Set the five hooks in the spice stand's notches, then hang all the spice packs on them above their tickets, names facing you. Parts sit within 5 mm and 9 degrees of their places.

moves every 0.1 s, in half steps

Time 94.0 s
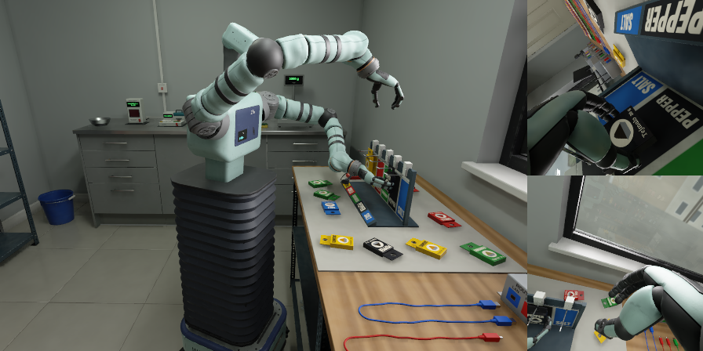C519 R595528493517594530590498456035t512516604i518563605m503563605e501496454 L619606528597524496504501600056t512496604i518428605m503427605e576557617

Lt500505500m500494500
Lt500503500
hold
L496496499
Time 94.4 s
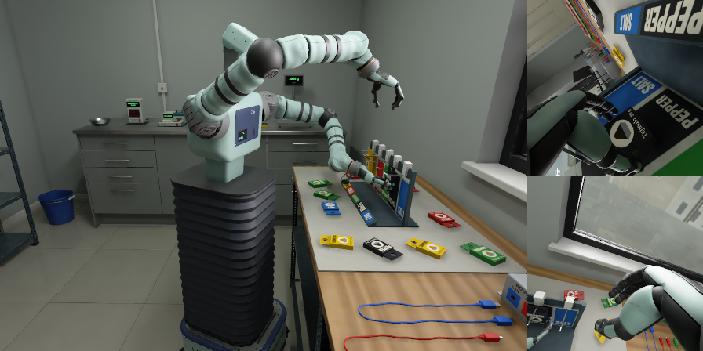C519 R595528493517594530590498456035t512516604i518563605m503563605e501496454 L619606528597524496504501600066t512500604i518422605m503422605e576557617

L487496500
L476496502e501498498
L456496502e500502500
L439498501e498512503
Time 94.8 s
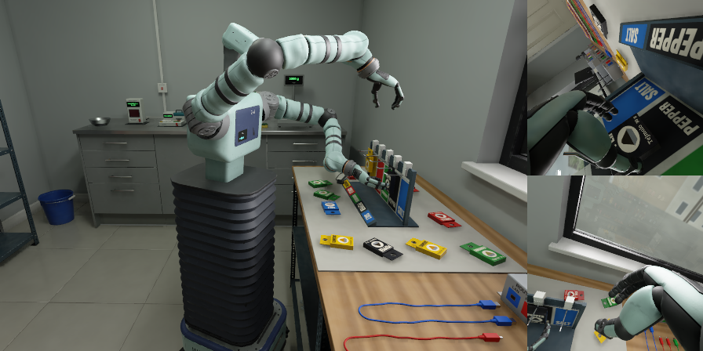C519 R595528493517594530590498456035t512516604i518563605m503563605e501496454 L613606528597524496504501600066t512500604i518422605m503421605e576557617

L426494504499500504500e495516506
L420490506498498509500t500502500i500497500m500498500e494516508
L420484512498496516500m500497500e494510511
L425478513496494525500e496504509
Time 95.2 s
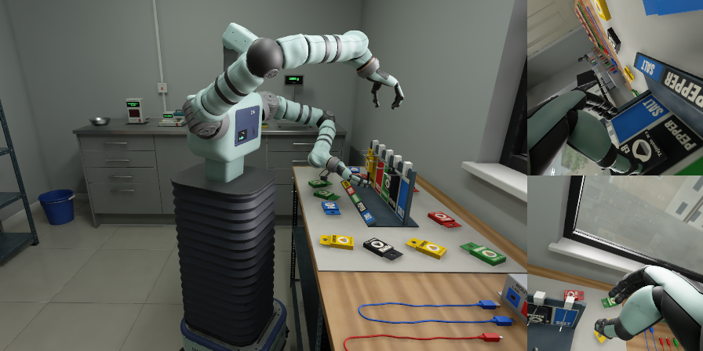C519 R595528493517594530590498456035t512516604i518563605m503563605e501496454 L598605529595531497503502600069t512502604i518419605m503420606e575560619

L431478511496492532500e498502506
L441480508494492534500e499500502
L455490506496492535500
L471502508496492535500
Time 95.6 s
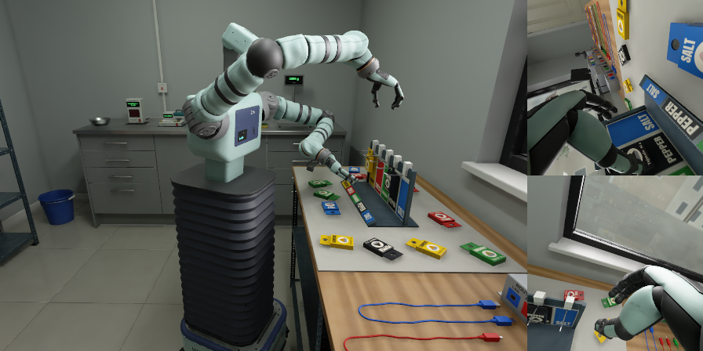C519 R595528493517594530590498456035t512516604i518563605m503563605e501496454 L584602532583556501495506600071t512502604i518419605m503419605e574560621

L489518524495490536500
L506528545495490536500
L513534565493492535500
L515534579493492535500
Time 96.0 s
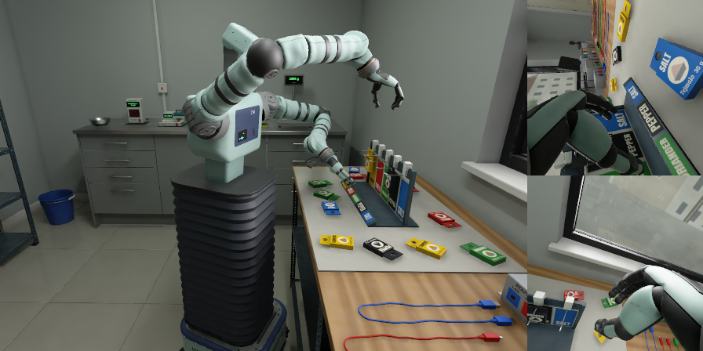C519 R595528493517594530590498456035t512516604i518563605m503563605e501496454 L585610543564576503486508599071t512502604i518419605m503419605e571556631

L509530590496492535500e466448580
L501526597496492535500e459440580
L490520598496492535500
L482514599496492535500
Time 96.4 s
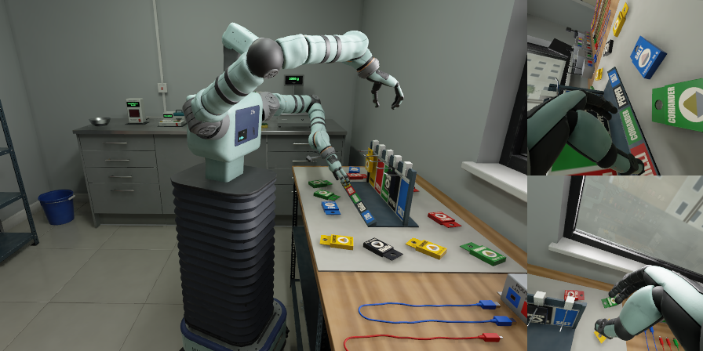C519 R595528494517594530590498456035t512516604i518563605m503563605e501496454 L584616564542591503478507597071t512502604i518419605m503419605e562545649

L471506597496492535500
L461504594496492535500
L452500589496492535500
L447498583496492535500
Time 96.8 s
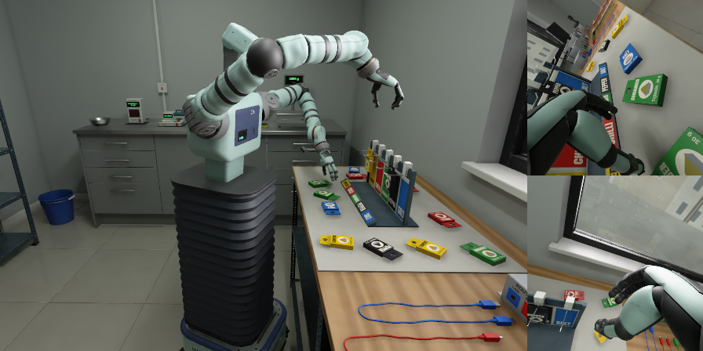C519 R595528494517594530590498456035t512516604i518563605m503563605e501496454 L575617585517599502471503596071t512502604i518419605m503419605e548531661

L449502569497492530500
L456510554496494525500
L469516534498496516500
L483514515500498510500
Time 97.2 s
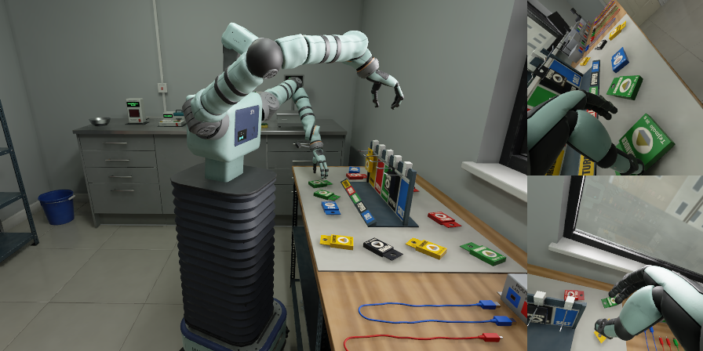C519 R595528494517594530590498456035t512516604i518563605m503563605e501496454 L567620595501600499466501594071t512502604i518419605m503419605e540524665

L492508504
hold
L494498498
hold
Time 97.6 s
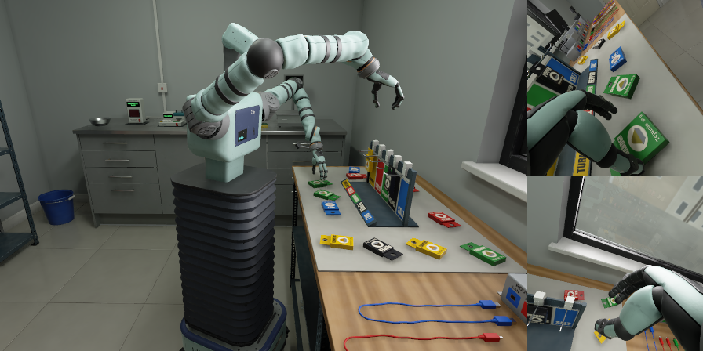C519 R595528494517594530590498456035t512516604i518563605m503563605e501496454 L566621596500600499466500594071t512502604i518419605m503419605e540524665

hold
L498498499
hold
L497502498
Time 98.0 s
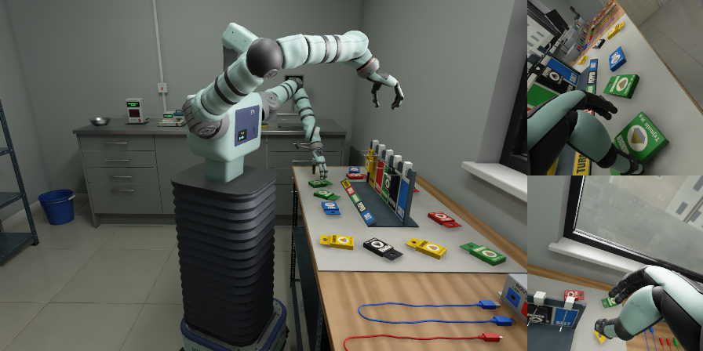C519 R595528494517594530590498456035t512516604i518563605m503563605e501496454 L566621596500600500467500594071t512502604i518419605m503419605e541524665

L497508498
L497516498
L496526499
L496532499t500494500i500506500m500505500
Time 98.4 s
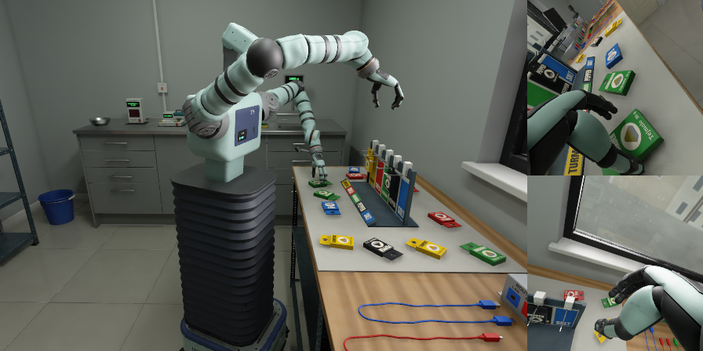C519 R595528494517594530590498456035t512516604i518563605m503563605e501496454 L566626595500600500467500594071t512502604i518419605m503419605e543527664

L498530499
L498522499i500506500
L496512499t500495500i500506500m500505500
L497504500t500495500i500506500m500505500
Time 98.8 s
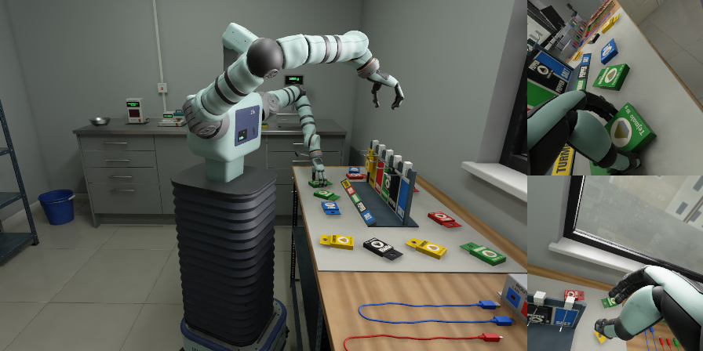C519 R595528494517594530590498456035t512516604i518563605m503563605e501496454 L566631595500600500467500594057t513495604i518427605m503425605e545532664

Lt500495500i500506500m500505500
Lt501500500i500501500m500505500
Lm500505500
Lt500497500i499502500m500500499
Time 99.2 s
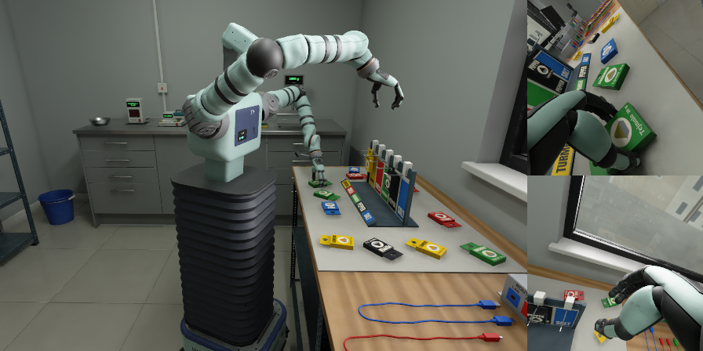C519 R595528494517594530590498456035t512516604i518563605m503563605e501496454 L566631595500600500467500594054t513495604i518429605m503429606e545533664

Lt500491500i499505500m500500499
Lt500486500i500508500m500501500
Lt500486500i500508500m500504500
Lt500487499i500509499
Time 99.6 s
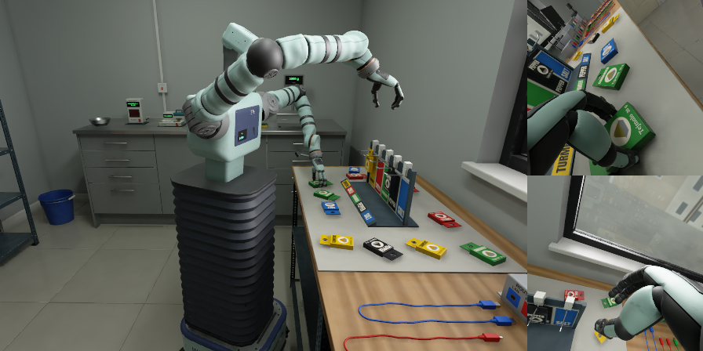C519 R595528494517594530590498456035t512516604i518563605m503563605e501496454 L566631595500600500467500594051t513492605i518429605m503428605e545533664

L497492498i500510499m500505499
L497484498
L500474497501502498500
L501464496502506494500
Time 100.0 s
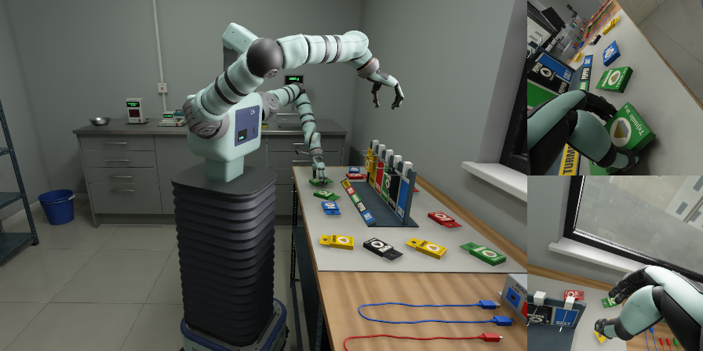C519 R595528494517594530590498456035t512516604i518563605m503563605e501496454 L567627595501600500468500595051t512493604i518430605m503429605e544530664

L505462486504510488500
L514468478505512481500
L521476473505516476500
L527484471506518472500
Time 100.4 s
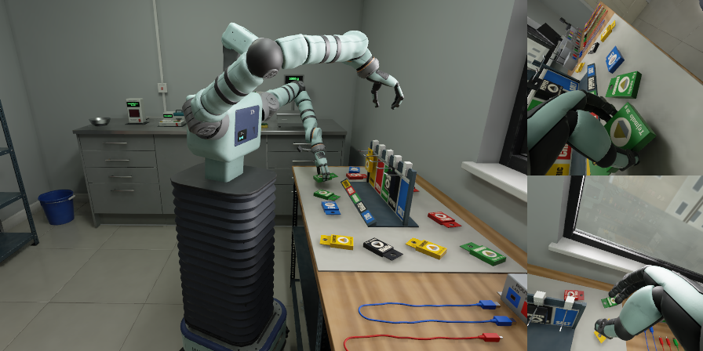C519 R595528494517594530590498456035t512516604i518563605m503563605e501496454 L571621591516599503478500598051t512493604i518430605m503429605e544528663

L531486466507518468500
L531488466507518468500
L531488463506516466500
L531490463506516466500
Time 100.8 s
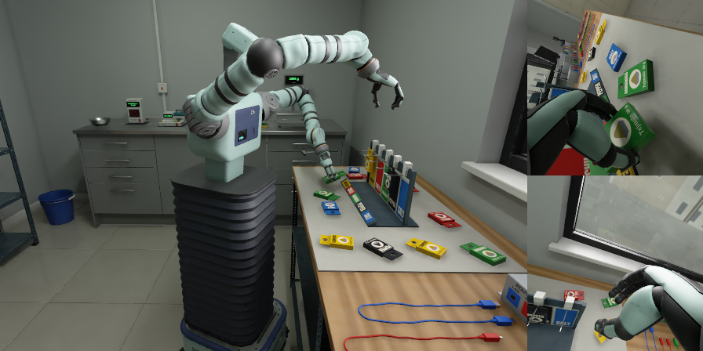C519 R595528494517594530590498456035t512516604i518563605m503563605e501496454 L579619583540592504491499600051t512493604i518430605m503429605e548533661

L526490462506514466500e527526481
L525488461504512465500
L522488459502510464500
L519490459501510466500
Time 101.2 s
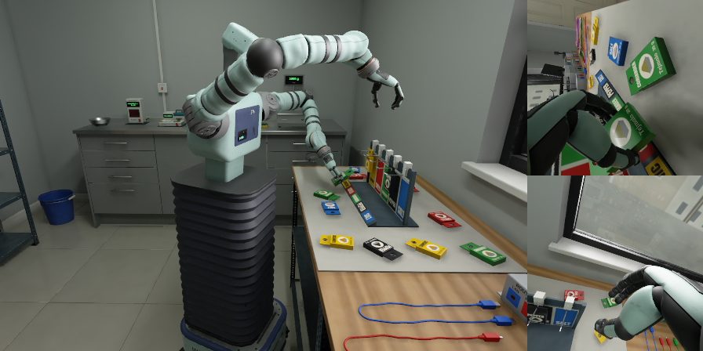C519 R595528493517594530590498456035t512516604i518563605m503563605e501496454 L586617574563578502500497600051t512493604i518430605m503429605e554539658

L514488458500510464500
L510486460501508463500
L508482460501504463500
L506478462498504463500
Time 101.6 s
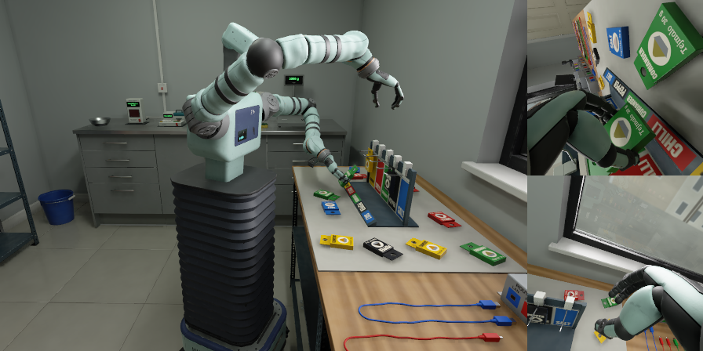C519 R595528494517594530590498456035t512516604i518563605m503563605e501496454 L590614566581558499504497600051t512493604i518430605m503429605e558549654

L506476462498504463500
L505474464498502463500
L507472465496500462500
L508474466496500462500
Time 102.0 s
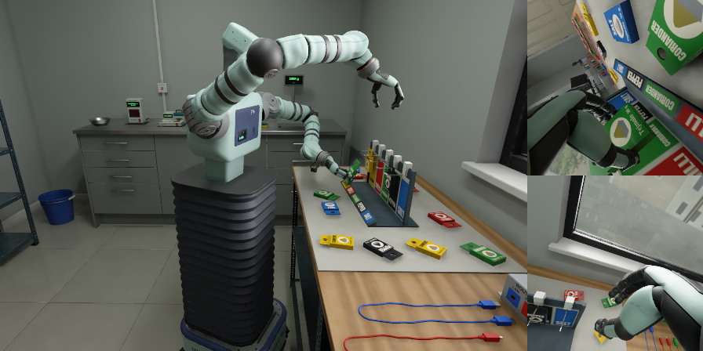C519 R595528494517594530590498456035t512516604i518563605m503563605e501496454 L592608558594533497504498600051t512493604i518430605m503429605e560559649

L510478467495500464500
L513480467495500464500e510540467
L517486468497498465500e513534467
L522490474497498470500
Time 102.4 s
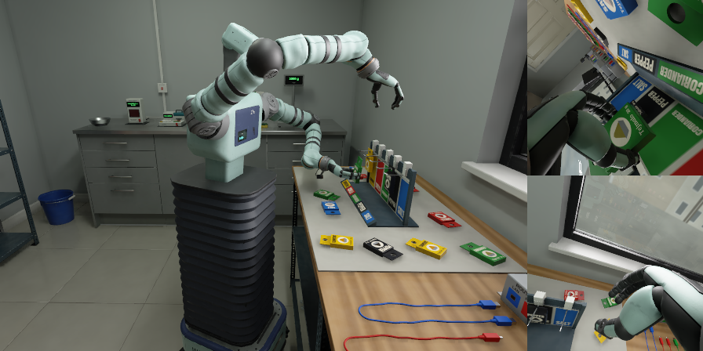C519 R595528494517594530590498456035t512516604i518563605m503563605e501496454 L597604551600507497503499600051t512493604i518430605m503429605e561568642

L523492483497498480500
L520494490499500489500
L514496495
hold
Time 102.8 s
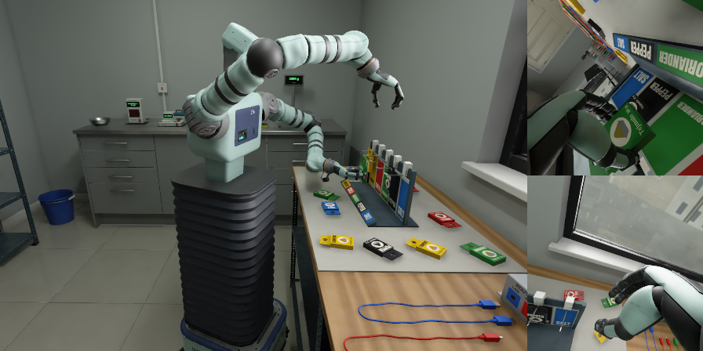C519 R595528494517594530590498456035t512516604i518563605m503563605e501496454 L601603549600500497503500600051t512493604i518430605m503429605e562570640

hold
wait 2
L501498498
L506496499
L511496499
